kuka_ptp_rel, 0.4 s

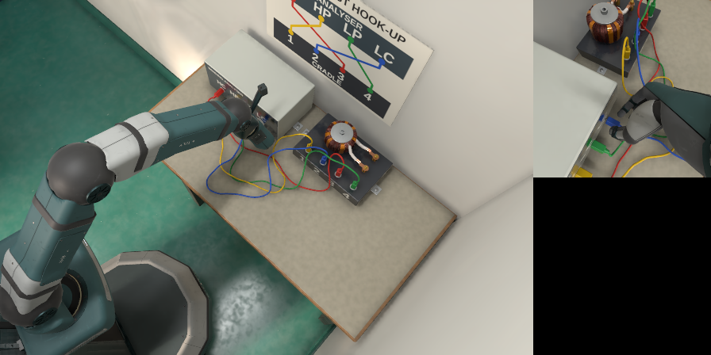R joints -10 40 88 35 99, 679 144 64, 21 64 -74, 19 -77 -61, 11, tips 14 29 124, 15 66 125, 6 42 72. Torso joints 555. Camera 427 -319 1087, 18 30 -94, 84 -54 -2

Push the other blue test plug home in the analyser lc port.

PTP_REL {A1 0.52, A2 -4.16, A3 4.25, A4 -0.13, A5 -0.11}
GRIP(10.3)
SET_thumb({thumb_x 1.3, thumb_y 0.1, thumb_z 0.3})
SET_middle({middle_x 0.1, middle_y 0.9, middle_z 1.9})
